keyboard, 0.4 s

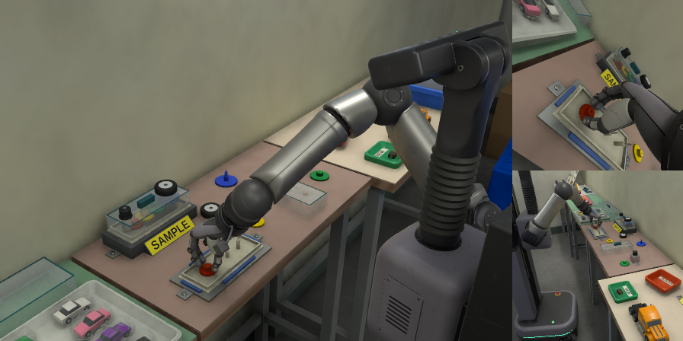R -84 680 846, 1 100 0, -81 0 59, 23, tips 13 22 105, 20 57 105, 5 57 106, -8 34 55. Base. Camera 712, 1 49 87, 100 -1 0

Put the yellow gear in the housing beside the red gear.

> d16 r36 w30 z2
